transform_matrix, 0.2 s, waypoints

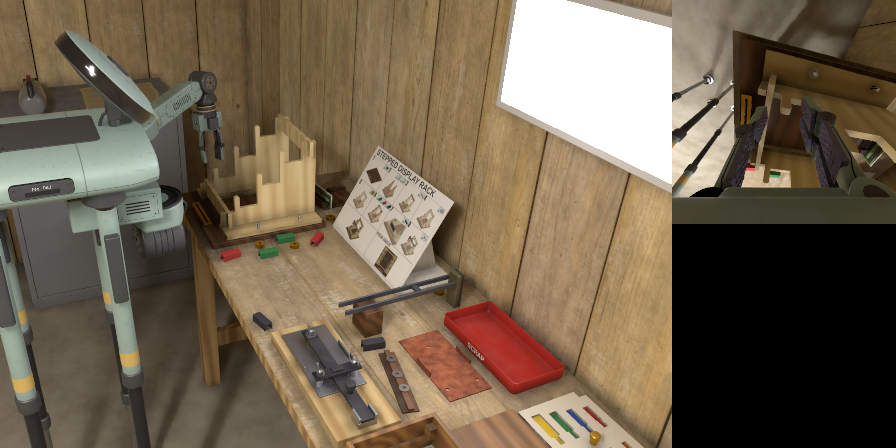R 512 529 169, 3 -13 -99, 98 22 0, 42. Base. Camera -14 -1487 1051, 39 78 -48, 90 -43 4
matrix: -0.215 0.976 0.032 0.512 0.968 0.217 -0.128 0.529 -0.132 0.003 -0.991 0.169; gripper: 0.042
base: 0.000 0.000 0.000

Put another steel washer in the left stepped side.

matrix: -0.250 0.968 0.036 0.480 0.959 0.252 -0.131 0.433 -0.136 0.002 -0.991 0.171
base: 0.000 0.000 0.001
